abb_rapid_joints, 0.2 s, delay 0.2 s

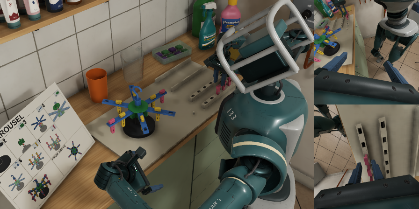R joints 83 124 -89 131 -90 84 -54, 191 -482 103, -1 0 -100, 87 -49 0, 29. L joints 104 66 -110 109 -33 73 -117, 348 173 185, -37 -71 -59, -65 66 -38, 110. Torso joints 449. Base. Camera 138 927 1091, 19 -75 -63, -97 -24 0
T_ROB_R: MoveAbsJ [83.2,124.3,-89.2,130.9,-90.4,84.1,-54.0], vmax, fine, tool0;
T_ROB_R: g_MoveTo 28.8;
T_ROB_L: MoveAbsJ [103.7,66.1,-109.7,109.0,-32.7,73.5,-116.6], vmax, fine, tool0;
T_ROB_L: g_MoveTo 110.0;
Set_torso [449.4];
Set_base [0.0,0.0,0.0];

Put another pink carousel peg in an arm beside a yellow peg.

T_ROB_R: MoveAbsJ [83.3,124.0,-91.1,130.8,-91.7,82.9,-53.3], vmax, fine, tool0;
T_ROB_L: MoveAbsJ [103.9,66.1,-109.6,109.0,-32.6,73.7,-116.3], vmax, fine, tool0;
Set_torso [447.1];
